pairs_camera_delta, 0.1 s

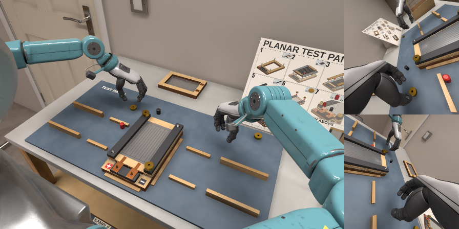R 157 54 717, -1 75 67, -33 -63 70, 36, tips 15 21 124, 24 72 125, 6 72 125. L -148 -62 888, 0 74 67, -100 3 -4, 36, tips 15 -22 124, 24 -72 126, 7 -72 126. Base. Camera 614, 0 -74 -67

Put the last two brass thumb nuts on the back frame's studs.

R: position x=+59 y=-17 z=+19 rotation rx=+0.2 ry=+5.9 rz=+4.7 thumb thumb_x=+0 thumb_y=+0 thumb_z=+0 index index_x=+0 index_y=+0 index_z=+0 middle middle_x=+0 middle_y=+0 middle_z=+0 | L: position x=+0 y=+1 z=+1 rotation rx=+0.0 ry=+0.0 rz=+0.0 thumb thumb_x=+0 thumb_y=+0 thumb_z=+0 index index_x=+0 index_y=+0 index_z=+0 middle middle_x=+0 middle_y=+0 middle_z=+0
